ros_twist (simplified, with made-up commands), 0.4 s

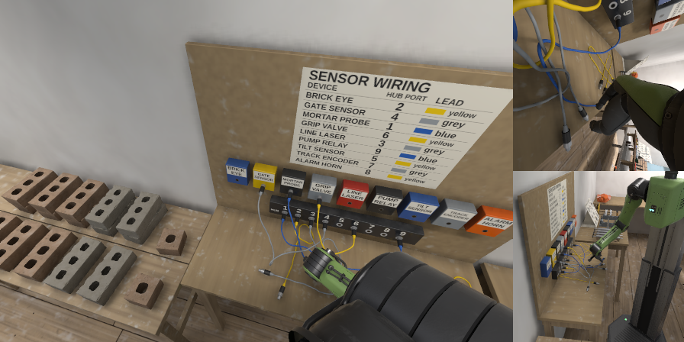R 107 -397 889, -57 17 -81, -28 -96 -1, 15, tips 14 26 124, 15 68 126, 6 43 74, -10 41 66. Base. Head -34 46. Camera 117 -46 1675, 58 -39 -72, -56 -83 0

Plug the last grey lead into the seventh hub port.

twist: {linear: {x: -0.013, y: 0.005, z: -0.020}, angular: {x: -0.12, y: -0.01, z: -0.20}}
gripper: {position: 0.014}
thumb: {thumb_x: 0.000, thumb_y: 0.000, thumb_z: 0.000}
index: {index_x: 0.000, index_y: 0.000, index_z: 0.000}
middle: {middle_x: 0.000, middle_y: 0.000, middle_z: 0.000}
ring: {ring_x: 0.000, ring_y: 0.000, ring_z: 0.000}
cmd_vel: {linear: {x: 0.001, y: 0.000}, angular: {z: 0.000}}
head: {pan: 0.00, tilt: 0.00}
